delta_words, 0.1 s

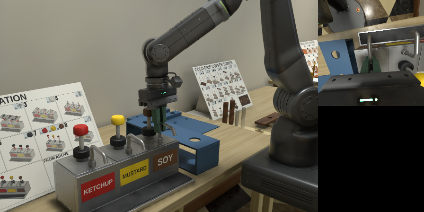R 6 338 944, 6 100 -6, -74 0 -67, 9. Base. Camera 503, 0 28 96, 100 -1 0

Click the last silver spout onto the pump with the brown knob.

R left 1 down 11 tipaway 0 close 9 B500500500
